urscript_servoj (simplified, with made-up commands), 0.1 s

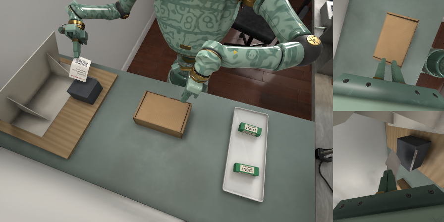R joints -8 34 40 119 98 -77 80, 437 -439 207, 85 33 -40, -37 -15 -92, 0. L joints 92 39 -85 109 106 -87 13, 489 97 213, 25 -28 -93, -97 -14 -22, 17. Torso joints 372. Base. Camera 832 174 820, -39 -18 -90, -35 94 -4
right: servoj([-0.1447, 0.5849, 0.6921, 2.0813, 1.7162, -1.3384, 1.3891])
right: rq_move(255)
left: servoj([1.6028, 0.6816, -1.4834, 1.9093, 1.8431, -1.5237, 0.2209])
left: rq_move(215)
set_torso([0.372])
set_base([0.000, 0.000, 0.0000])

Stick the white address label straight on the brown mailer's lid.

right: servoj([-0.0378, 0.6498, 0.5871, 2.1414, 1.6206, -1.3422, 1.5807])
right: rq_move(252)
left: servoj([1.4979, 0.6481, -1.4450, 1.7471, 1.8225, -1.3979, 0.1450])
left: rq_move(255)
set_base([0.000, 0.000, -0.0001])
